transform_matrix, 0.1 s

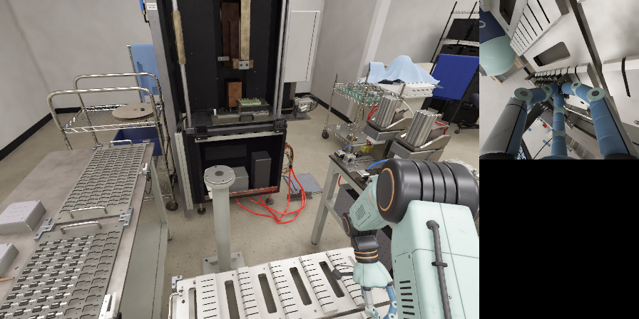R 272 -237 850, -69 -1 -72, 37 -86 -35, 8, tips 0 -11 146, 12 7 146, -10 5 147. Base. Camera 60 193 1550, 82 -16 -54, -19 -98 0
matrix: 0.618 0.369 -0.694 0.272 0.505 -0.863 -0.008 -0.237 -0.602 -0.346 -0.720 0.850; gripper: 0.008; thumb: 0.000 -0.011 0.146; index: 0.012 0.007 0.146; middle: -0.010 0.005 0.147
base: 0.000 0.000 0.000

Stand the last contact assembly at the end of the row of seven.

matrix: 0.590 0.352 -0.727 0.274 0.503 -0.864 -0.011 -0.237 -0.632 -0.359 -0.687 0.845; gripper: 0.000; thumb: 0.000 -0.007 0.144; index: 0.007 0.005 0.144; middle: -0.005 0.003 0.145
